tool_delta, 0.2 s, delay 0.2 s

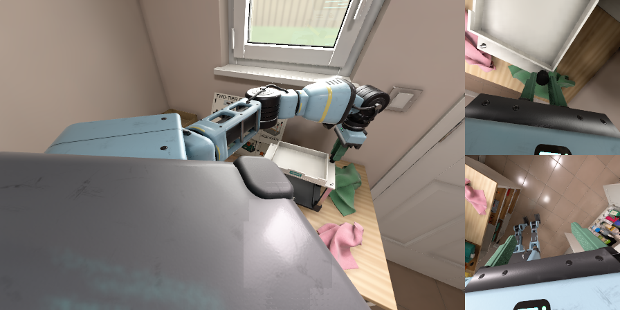R 346 125 -274, 0 100 1, 31 1 -95, 110. L 390 389 437, 0 100 0, 21 1 98, 24. Base. Head 72 42. Camera 582, 0 67 75, 100 0 0

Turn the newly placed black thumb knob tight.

R500500500 L500500500500499571476 B500500500
